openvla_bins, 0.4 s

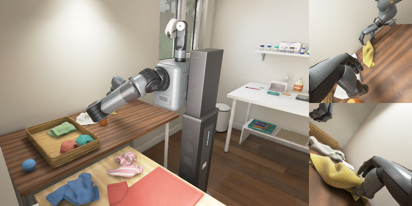R -366 -19 1663, -56 82 9, -75 -46 -48, 38, tips 17 19 124, 26 73 125, 6 74 124, -15 73 121. L -289 8 1394, -2 93 36, 62 30 -73, 44, tips 17 -16 124, 26 -77 125, 6 -77 125, -15 -78 121. Base. Camera 1378, 2 -93 -36

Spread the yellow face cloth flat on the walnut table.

131 128 129 130 130 124 80 128 130 128 127 124 128 128 124 128 128 125 128 128 128 128 128 128 128 117 128 128 128 128 128 128 128 128 128 128 128 128 128 128 128
